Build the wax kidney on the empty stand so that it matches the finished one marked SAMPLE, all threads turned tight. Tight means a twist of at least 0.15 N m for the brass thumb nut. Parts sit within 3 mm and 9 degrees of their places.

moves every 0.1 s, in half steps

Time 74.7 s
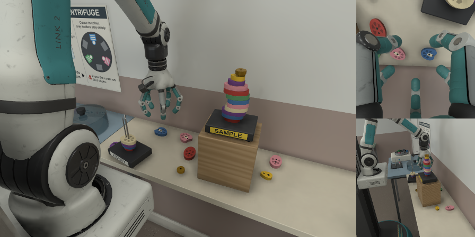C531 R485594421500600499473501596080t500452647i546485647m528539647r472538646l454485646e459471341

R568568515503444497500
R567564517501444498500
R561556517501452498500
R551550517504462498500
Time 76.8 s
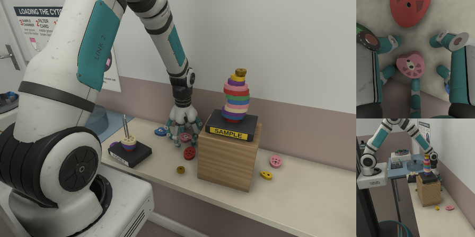C531 R503628427501600501430500571080t500452647i546485647m528539647r472538646l454485646e475487367

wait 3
R500500497
hold
hold
Rt500503500i497501500m498497500r502498500l503501500
Rt500505500i495501500m497496500r503496500l505502500
Rt500505500m497496500
Rt500505500i495501500m497496500r502496500l505501500
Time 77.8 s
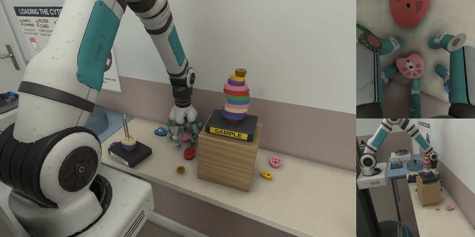C531 R503628427501600501430500571073t500456647i543486647m527536647r474536646l457486647e475487367

Rt500505500i495502500m497496500r502496500l505501500
Rt500505500i495502500m497496500r503496500l505501500
Rt500505500i495502500m497496500r503497500l504502500
Rt500505500i495502500m497496500r503497500l504502500
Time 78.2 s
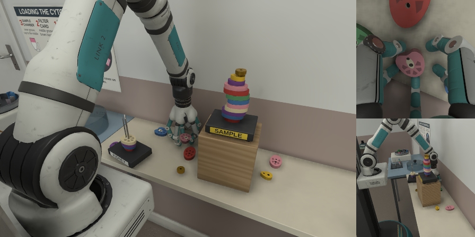C531 R503628427501600501430500571061t500463646i537488647m523532647r477531646l463488646e475487367

Rt500505500i495501500m497496500r503496500l504502500
Rt500505500i495501500m497496500l505501500
Rt500505500i495501500m497496500r502496500l505501500
Rt500499500i496502500m497496500r499500500l500499500
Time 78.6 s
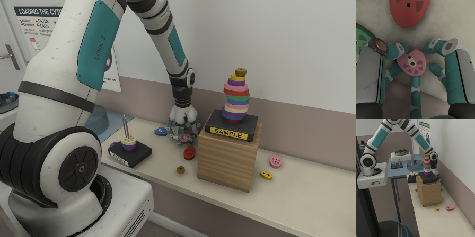C531 R503628427501600501430500571053t500467647i532489647m520528647r479529647l467489647e475487367

Ri496502500m497496500l499500500
Ri495502500m497496500
Rm497496500
Ri501500500m497496500
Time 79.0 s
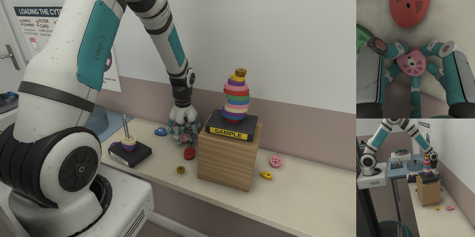C531 R503628427501600501430500571050t500466647i528491647m516522647r478530647l466489647e475487367

Ri501500500m497496500
Rm497496500
Rt500501499i498501499m499499499r501498499l503500499
Rt500506498i491503497m495494496r506493497l510503497
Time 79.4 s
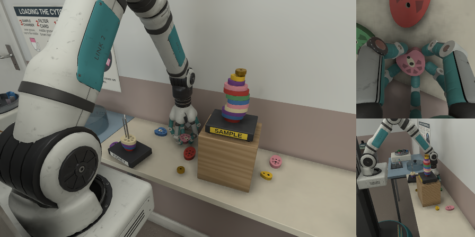C531 R503628427501600501430500571047t500466647i528491647m514519647r478530647l465489647e475487367

Rt500511496i485505493m491488492r510487494l516505493
Rt500513495i482506492m489485491r511485493l520507492
R500488497i483505492m489487491
R500470497i485503493m488489492l520505492
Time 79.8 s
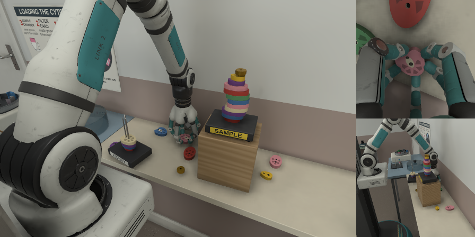C531 R503627427501600501430500571042t500469646i524493645m514516645r481528645l466490647e475487366

R501460498r508486494
R501462498m488490493
R501474498
R501486498
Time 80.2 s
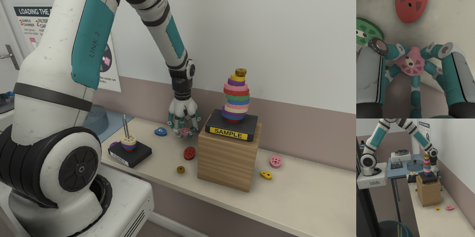C531 R503620427501600501430500571042t500469646i524493645m514516645r480527645l466490647e473484362

hold
hold
R498482496500504500500i486502494m488491493r508486494l520504492
R492466494500510500500
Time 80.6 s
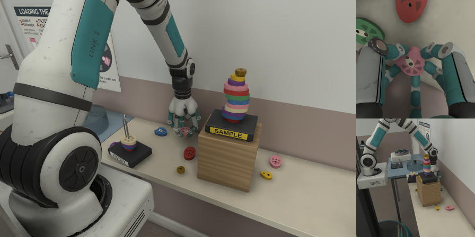C531 R503619427501600501430500572042t500469646i524493645m514516645r480527645l466490647e473483361

R486458488500520500500
R477458484500532500500
R468458479500548500500i486501494m487492493r508486494
R462458476500560500500
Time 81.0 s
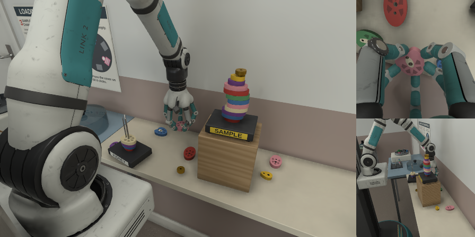C531 R498610424502600501450500587042t500469646i524493645m513517645r480527645l466489647e468478355

R456458471500570500500
R452456473500580500500
R452454476500584500500
R454454477499584502500
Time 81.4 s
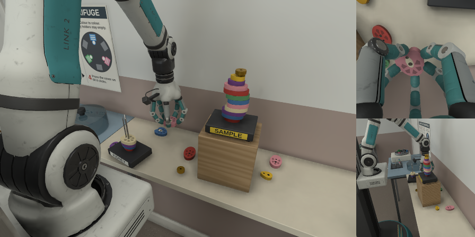C531 R488600419503600500505500600042t500469646i524493645m513517645r479527646l466489647e462473345

R454454477499586502500
R454454480499586502500
R454456480500586500500
R454458477500586500500t500512495i487500494m488493493r509486493l521505491
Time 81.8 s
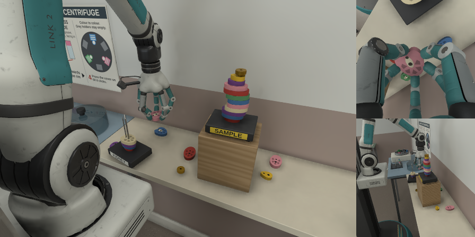C531 R478591415502600498563500577042t500469646i524493645m513517645r479527646l466489647e457469335

R454458477500586503500
R454460477500586503500
R455462478499582502500
R457464480499578502500
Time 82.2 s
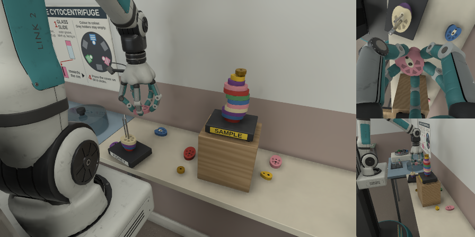C531 R467583410500600498597501525041t500469646i524493645m512517645r479527645l466489647e453467326

R457468480500574500500
R460474479500570500500
R467486483500560503500i487499495m488494494r510486494
R475500487500546503500
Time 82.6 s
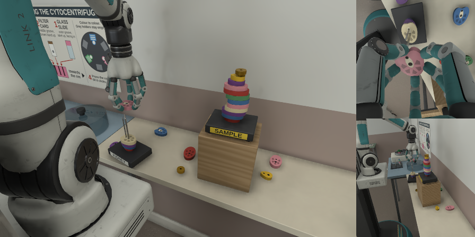C531 R459577407498600498597501474041t500469646i524493645m512517645r479527646l466489647e452467318

R485514493500528500500
R494520495500514500500
R500514497
hold
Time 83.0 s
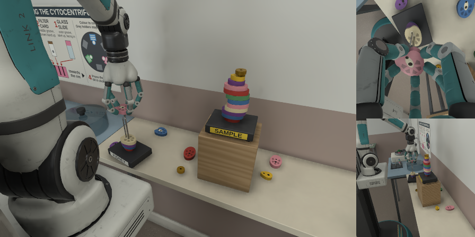C531 R456581406498600498592501461042t500469646i524493645m513517645r479527646l466489647e452467319

hold
hold
R501506498i488499495m488495495r510485493l522505491
R502514501499498502500
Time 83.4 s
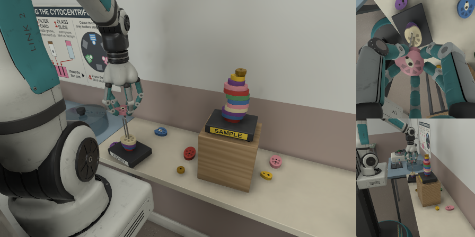C531 R456582406498600498592501461042t500469646i524493645m513517646r479527646l466489647e452467319

R503516500
R503512500502498501500
R501508498
R500508497
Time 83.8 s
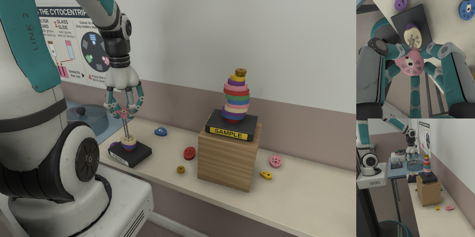C531 R456585406497600498593502463042t500469646i524493645m513517646r479527646l466489647e452467321

R500512497
R501516498
R501518498
R501516498t499513495i488498496m488496495
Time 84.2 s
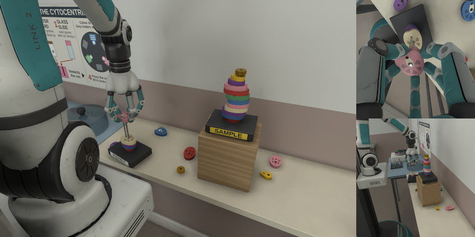C531 R456588406497600498593502463042t500469646i524493645m513517646r479527646l466489647e452467323

R501508498
hold
hold
R503512497
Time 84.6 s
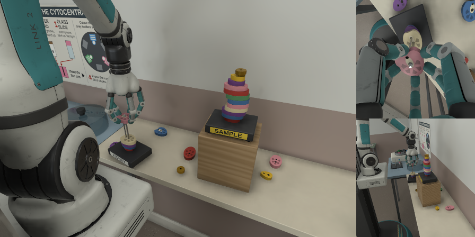C531 R456589406497600499593502463042t500469646i524492646m512517646r479527646l466489647e452467324

R503530497
R501550498
R501562498
R501560498
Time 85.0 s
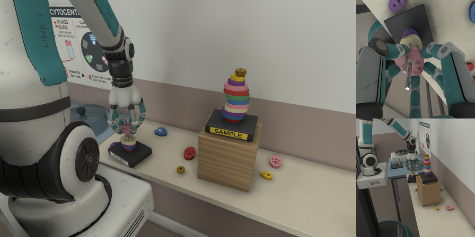C531 R456601406497600498593502463042t500469646i524492646m512517646r479527646l466489647e453468332

R503552497
R503536497
R501522498
R500510497t499513494i488497495m489496495l522505490
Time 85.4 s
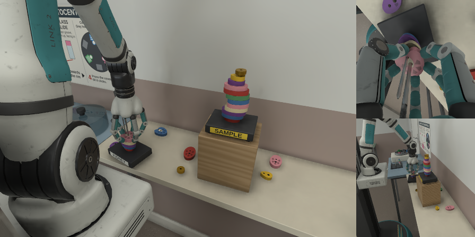C531 R456608406497600498593502463042t500469646i524492646m513517646r479527646l466489647e453470339

hold
hold
Rt499512495
R501498498t499509497i492499497m493496497r508488495l517504494
Rt500503499i497499499m497499499r503496498l506501498
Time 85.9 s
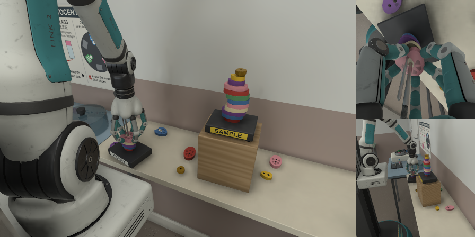C531 R456608406497600499593502463042t500469646i524492646m513517646r480527646l466489646e453470339

Rt500500499i500499500m500501500r499500500l499500500
Rt500500499i501500500r499500500
Rt500500499m500501500r499500500
Rt500499500i501499500m500501500r500501500l500499500
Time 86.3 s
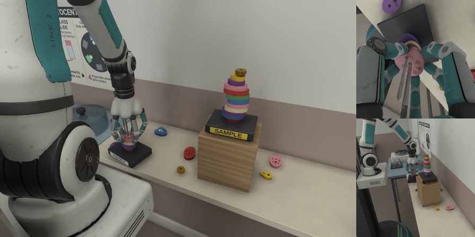C531 R456608406497600499593502463045t500467646i526492646m514518646r479528646l464489647e453470339

R501496498t500497500i503498500m501503500r498502500l498499500
R501480498t500493501i509497500m505508500r496506500l494498500
R501458498t500489500i514495500m509513500r494508500l491497499
R500430497t500489500i515495500m512516500r494509500l491497499
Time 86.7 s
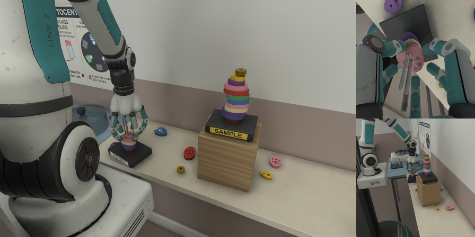C531 R456604406497600499593502463060t500460646i533489646m518525646r475533646l459487647e453469335

R501410496t500494500l495498500
R503402497r499502500
R503408500l501500500
R509428505498498499500r501498500l502501500
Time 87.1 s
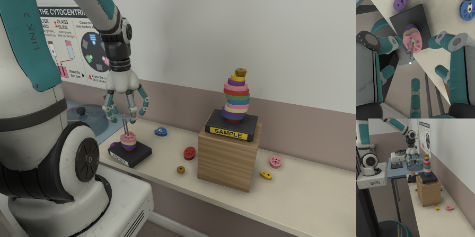C531 R457587406497600499593502463077t500454646i543486646m527537646r472539646l454485646e452467321

R522450511498494499500
R542478525500490500500
R556504539500486500500l501500500
R560532553500484500500
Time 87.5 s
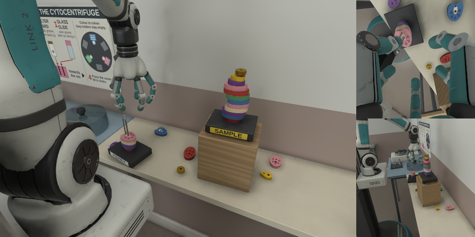C531 R464579411498600498595502469077t500454646i544486646m527537646r472537646l456486646e453467324

R555554562501482498500
R542578569503484497500
R529594571503490497500
R522598573503492497500
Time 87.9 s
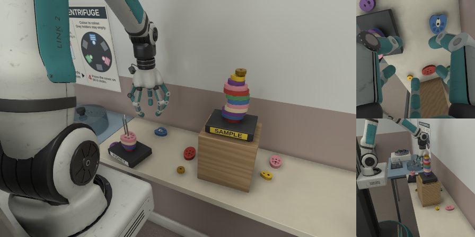C531 R474595426499600498598501480077t500454646i544486646m527537646r472537646l456486646e458473346

R520592569504494498500
R517582551504496498500
R513568532
R506548515503498500500
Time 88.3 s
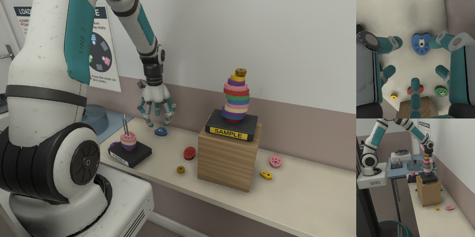C531 R477611437500600499599500483077t500454646i544486646m527537646r472537646l456486646e462482364

R502530504
R500512500
R500504497
hold
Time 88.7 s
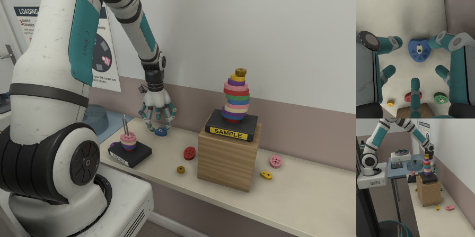C531 R478617439500600500599500484077t500454646i544486646m527537646r472537646l456486646e462484367

hold
R501510498
R501524498
R500536497
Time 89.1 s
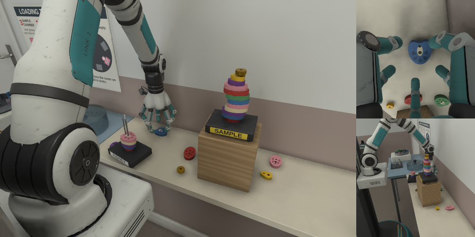C531 R478619439500600500599500484077t500454646i544486646m527537646r472537646l456486646e463485368

R500540497
R500532497
R501520498
R501508498
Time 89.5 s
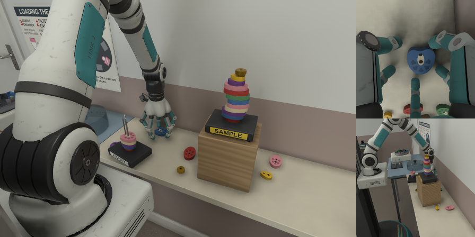C531 R477627439500600500599500484077t500454646i544486646m527537646r472537646l456486646e464489372

hold
hold
Rt500501500i499500500m499499500r501500500l501500500
Rt500504500i496501500m497497500r503497500l504501500
hold
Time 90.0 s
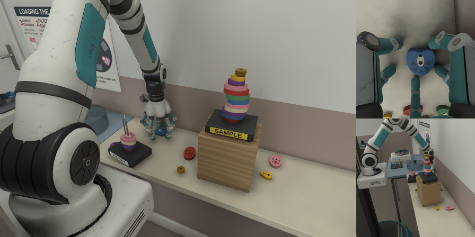C531 R477628439500600500599500484072t500456646i542486646m526536646r474536646l458486646e464489372

Rt500504500i496501500m498497500r503497500l504502500
Rt500504500i496501500m498497500r502497500l504502500
Rt500504500i496501500m498497500r502497500l504501500
Rt500504500i496502500m498497500r502497500l504501500
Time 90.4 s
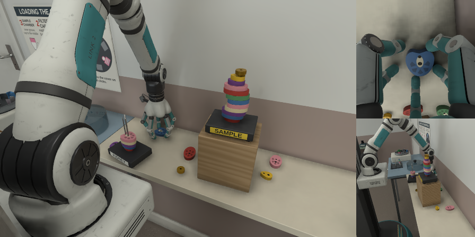C531 R477628439500600500599500484063t500461646i537487646m523532646r477532646l462488646e464489372

Rt500504500i496502500m498497500r502497500l504501500
Rt500504500i496502500m498497500r502497500l504501500
Rt500504500i496501500m498497500r502497500l504501500
Rt500504500i501500500m498497500r500501500l504501500
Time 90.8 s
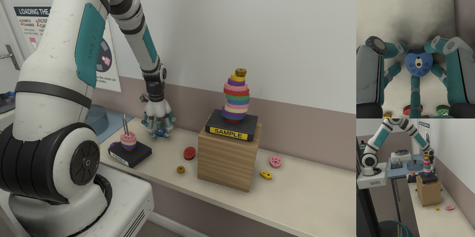C531 R477628439500600500599500484056t500466646i534488647m521529646r478530646l467489646e464489372

Rt500504500m498497500l504501500
Rt500504500m501501500l504502500
Rt500504500l504502500
Rt500498500l504502500
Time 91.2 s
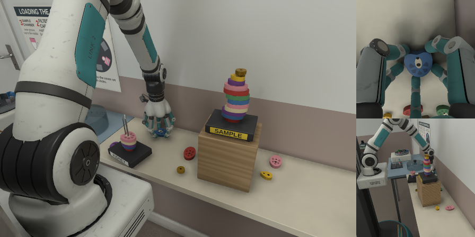C531 R477628439500600500599500484055t500470646i536489646m522530646r477532646l472491646e464489372

Rl504501500
Rl504501500
Rr499500500l504501500
Rl504501500
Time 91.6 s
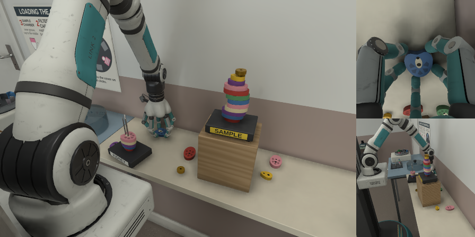C531 R477628439500600500599500484057t500467646i536489646m522530646r477532646l476492647e464489372

Rl505501500
Rl501500500
Rt500504499i493502498m496494498r505494498l506502497
Rt500509497i486504495m491488495r509488496l512504493
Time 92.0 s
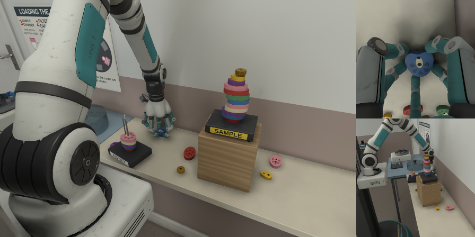C531 R477628439500600500599500484053t500469646i535489646m522529646r479529646l478492646e464489372

Rt500512495i481506493m488484493r511485493l517506490
Rr510488494
hold
R500496497t500508497
R500480497
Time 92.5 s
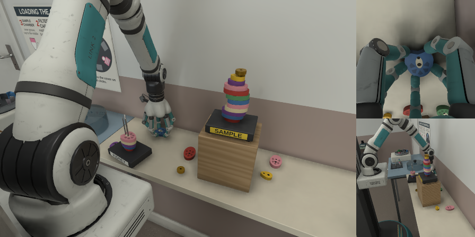C531 R477628439500600500599500484049t500471645i534489646m521528646r479527645l479492646e464489372

R501462498
R501458498
R501468496
R501482498
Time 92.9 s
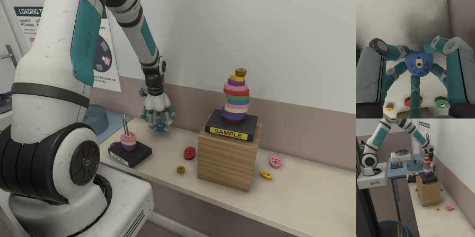C531 R477620439500600500599500484049t500471645i534489646m521528646r479527645l479492646e463485368

hold
R501498498
hold
R500494497
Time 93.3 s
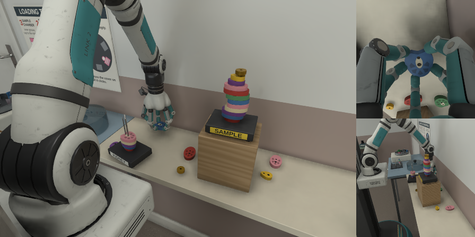C531 R478620439500600500599500484049t500471645i534489646m521528646r479527645l479492646e463485368

R500478494
R495456488
R483430470
R473412448500498500500
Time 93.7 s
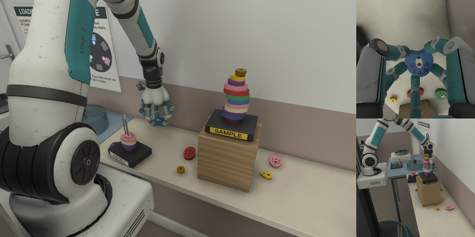C531 R477613437500600500599500484049t500471645i534489646m521528646r479527645l479492646e461480361

R466398435500496500500
R461394425500494500500
R455396420
R450406416
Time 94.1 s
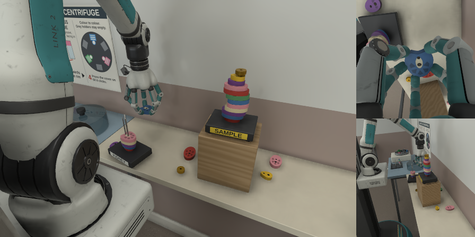C531 R467589421500600501599500487049t500471645i534489646m521528646r479527645l479492646e455470337

R448424422
R447444432
R456470447499502502500i483507493r511490495l515506492
R467494462
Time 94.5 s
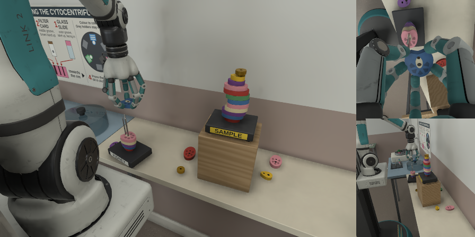C531 R457577408501600501599500487049t500471645i534489646m521528646r479527645l479492646e452467316

R480514478
R491522489
R498514496
hold
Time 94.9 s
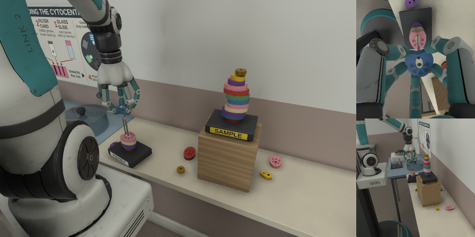C531 R453580404500600501599500486050t500471645i534489646m521528646r480528645l479493646e452467315

R503500497
hold
hold
hold
R503506500500502500500
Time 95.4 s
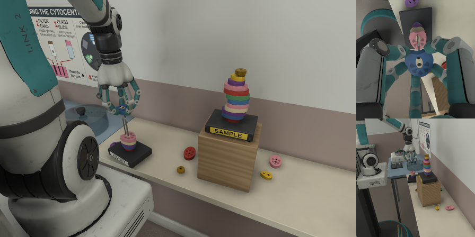C531 R453581404500600501599500486050t500471645i534489646m521528646r480528645l479493646e452467315

R503514500
R501516498
R501512498
R501510498
